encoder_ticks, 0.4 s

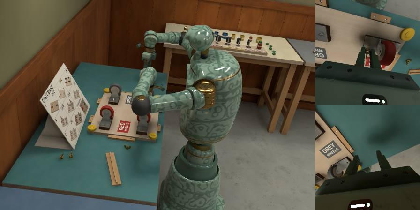R joints 95 77 -76 125 -127 121 24, 392 -347 157, 1 0 -100, -30 -96 0, 52. L joints 93 28 -86 125 125 -115 135, 362 72 104, -1 0 -100, 1 100 0, 15. Torso joints 285. Base. Camera 307 1670 1073, -1 -86 -50, -99 -6 12
3127,2925,1182,3470,600,3424,2319,52,3109,2366,1069,3470,3466,740,3578,15,285,0,0,2048

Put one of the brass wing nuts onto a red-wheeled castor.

3124,2925,1181,3470,600,3420,2321,52,3059,2365,1056,3463,3403,749,3569,1,286,0,0,2048
